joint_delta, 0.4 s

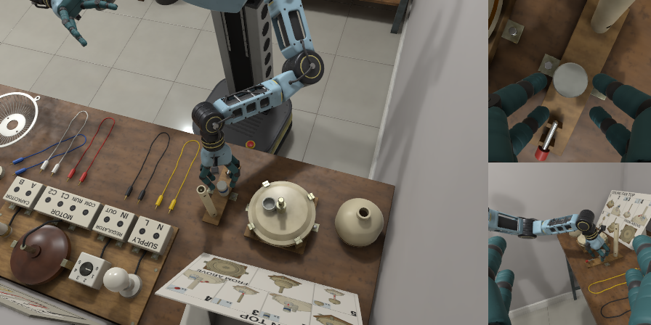R joints 16 37 7 124 118 -74 57, 400 -124 1158, 10 99 -7, 99 -11 -13, 112, tips 19 -66 131, 19 66 131, -19 66 131, -19 -66 131. L joints 37 41 -38 94 35 -92 152, 557 308 848, 30 19 -93, 54 -84 0, 41, tips 19 28 131, 19 -28 131, -19 -28 131, -19 28 131. Torso joints 683. Base. Camera 883 670 1852, -36 -29 -89, -47 88 -10

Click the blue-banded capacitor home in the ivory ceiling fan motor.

L499500500500499503500489t500495500i500506500m500506500r500494500
